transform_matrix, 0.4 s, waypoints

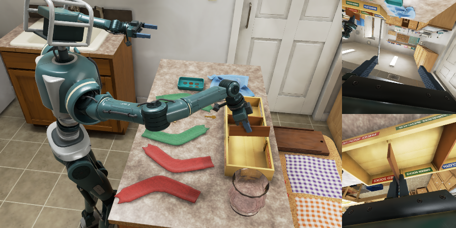R 567 -565 115, 38 -30 -87, 62 78 0, 4. L 536 190 250, 69 -72 -1, 72 69 1, 110. Base. Camera -170 -1175 900, 41 67 -62, 86 -51 1
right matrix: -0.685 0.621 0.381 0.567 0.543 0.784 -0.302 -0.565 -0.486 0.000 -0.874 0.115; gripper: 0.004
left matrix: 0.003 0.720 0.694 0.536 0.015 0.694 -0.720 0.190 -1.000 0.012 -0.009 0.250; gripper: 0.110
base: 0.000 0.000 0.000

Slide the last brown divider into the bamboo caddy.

right matrix: -0.677 0.621 0.394 0.565 0.539 0.784 -0.309 -0.563 -0.501 0.003 -0.865 0.102; gripper: 0.000
left matrix: 0.003 0.720 0.694 0.536 0.015 0.694 -0.720 0.190 -1.000 0.012 -0.008 0.250
